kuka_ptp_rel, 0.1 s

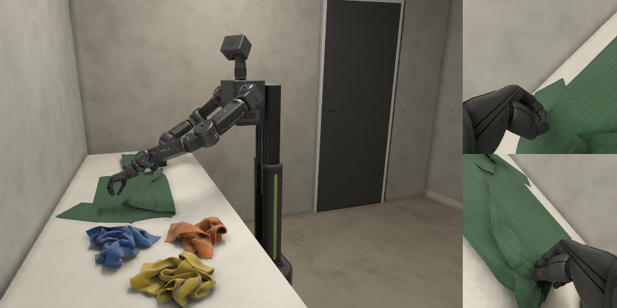R joints 36 49 -64 94 32 -43 40, 524 -220 828, 0 0 -100, 97 26 0, 0, tips 14 34 106, 19 45 106, 3 44 107, -11 38 103, -24 40 92. L joints 58 27 -74 46 41 -23 35, 721 239 871, 24 -3 -97, -97 8 -25, 8, tips 13 -29 104, 18 -50 105, 3 -50 105, -10 -50 103, -24 -52 92. Torso joints 810. Base. Camera 606 1675 1372, -27 -93 -24, -96 29 -2

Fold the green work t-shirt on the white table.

R: PTP_REL {A1 0.11, A2 -0.06, A3 -0.02, A4 -0.23, A5 0.18, A6 0.09, A7 -0.19}
R: SET_thumb({thumb_x -3.0, thumb_y -14.0, thumb_z 13.0})
R: SET_index({index_x 1.0, index_y 8.0, index_z 6.0})
R: SET_middle({middle_x -1.0, middle_y 4.0, middle_z 3.0})
R: SET_ring({ring_x 0.0, ring_y 1.0, ring_z 0.0})
R: SET_little({little_x -0.2, little_y 1.5, little_z 0.1})
